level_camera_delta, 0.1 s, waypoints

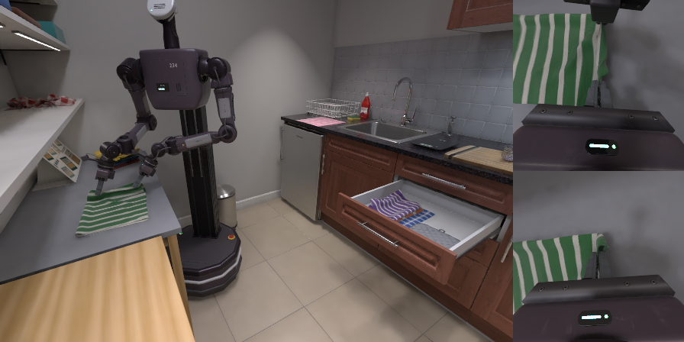R -755 529 1031, -34 90 -28, -42 12 90, 3. L -612 529 1100, -55 75 -36, -42 12 90, 3. Base. Camera 1356, -1 39 92, 100 2 0

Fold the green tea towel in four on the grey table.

R504486489496500498497 L504486488497500499499 B500500500
